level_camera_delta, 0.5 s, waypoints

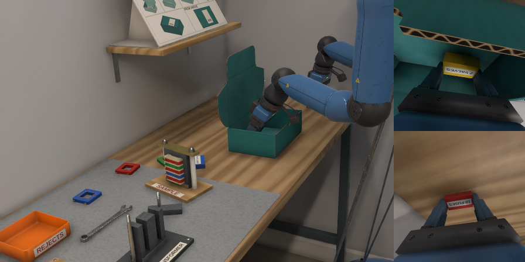R 417 576 1744, -16 98 13, -61 0 -79, 59. L 134 565 1404, -44 86 25, -50 0 -86, 68. Base. Camera 595, -2 36 93, 100 7 0

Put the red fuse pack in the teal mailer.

R500501501500499500495 L501503500500501499513 B500500500
